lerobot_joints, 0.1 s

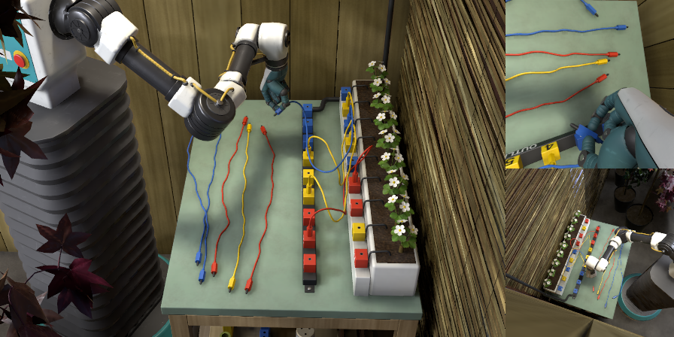R joints -1 55 110 55 -95 -52, 348 -482 161, -14 -56 -82, 36 74 -57, 0, tips 18 37 106, 19 59 108, 6 45 63, -10 43 57, -22 42 51. Torso joints 439. Base. Camera -976 -1198 1242, 65 40 -65, 50 -86 -4
{"j1.pos": -0.6, "j2.pos": 55.3, "j3.pos": 109.7, "j4.pos": 54.7, "j5.pos": -94.6, "j6.pos": -52.3, "grip.pos": 0, "thumb_x.pos": 17.8, "thumb_y.pos": 36.7, "thumb_z.pos": 106.5, "index_x.pos": 18.8, "index_y.pos": 58.7, "index_z.pos": 107.8, "middle_x.pos": 6.4, "middle_y.pos": 45.0, "middle_z.pos": 63.1, "ring_x.pos": -9.8, "ring_y.pos": 42.6, "ring_z.pos": 56.6, "little_x.pos": -22.2, "little_y.pos": 41.9, "little_z.pos": 51.1, "t1.pos": 438.6, "forward.pos": 0.0, "left.pos": 0.0, "turn_left.pos": 0.0}

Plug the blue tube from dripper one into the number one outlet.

{"j1.pos": 2.1, "j2.pos": 51.2, "j3.pos": 110.2, "j4.pos": 43.4, "j5.pos": -89.7, "j6.pos": -43.1, "grip.pos": 0, "thumb_x.pos": 21.7, "thumb_y.pos": 58.6, "thumb_z.pos": 90.5, "index_x.pos": 22.6, "index_y.pos": 38.7, "index_z.pos": 93.8, "middle_x.pos": 6.4, "middle_y.pos": 45.1, "middle_z.pos": 63.0, "ring_x.pos": -9.9, "ring_y.pos": 42.8, "ring_z.pos": 57.4, "little_x.pos": -21.9, "little_y.pos": 41.9, "little_z.pos": 51.0, "t1.pos": 438.6, "forward.pos": 0.0, "left.pos": 0.0, "turn_left.pos": 0.0}
